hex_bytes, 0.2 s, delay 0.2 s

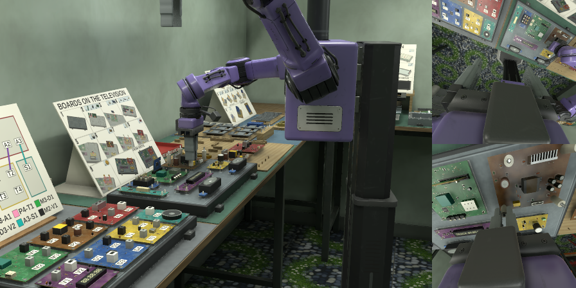R -75 392 1655, 0 100 0, 33 0 94, 13. L -107 -12 1342, 0 100 0, 13 0 99, 94. Base. Camera 1275, 0 21 98, 100 -1 0

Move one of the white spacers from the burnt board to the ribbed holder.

85B9BD748800800800FEB800800800800800800000800800800
